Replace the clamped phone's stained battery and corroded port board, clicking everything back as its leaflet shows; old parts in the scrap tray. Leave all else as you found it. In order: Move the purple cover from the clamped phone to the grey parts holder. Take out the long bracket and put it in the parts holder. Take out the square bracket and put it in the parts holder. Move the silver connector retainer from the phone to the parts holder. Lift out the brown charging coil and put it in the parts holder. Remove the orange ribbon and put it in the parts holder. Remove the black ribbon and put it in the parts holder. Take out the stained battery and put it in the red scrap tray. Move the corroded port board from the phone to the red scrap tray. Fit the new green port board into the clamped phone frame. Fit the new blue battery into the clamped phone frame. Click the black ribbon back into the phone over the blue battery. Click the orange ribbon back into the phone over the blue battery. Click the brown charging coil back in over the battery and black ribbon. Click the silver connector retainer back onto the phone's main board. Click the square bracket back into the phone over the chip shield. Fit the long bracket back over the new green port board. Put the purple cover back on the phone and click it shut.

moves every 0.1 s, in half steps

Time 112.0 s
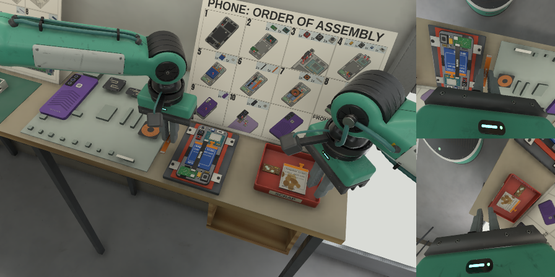C550 R557623322500600500462500593013e619582255 L487637362499600499405500530010e398561338

L584498470e582502494
L584500470
L573504473
L559508478
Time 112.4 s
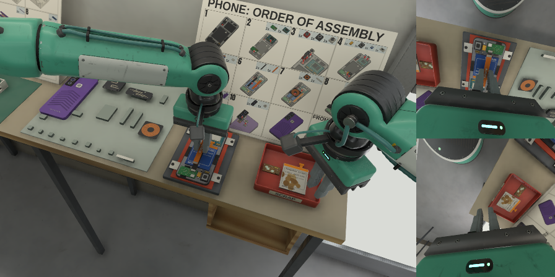C550 R557623322500600500462500593013e619582255 L505638356500600499404500529010e415563336

L539508485
L523510490
L510508494
hold
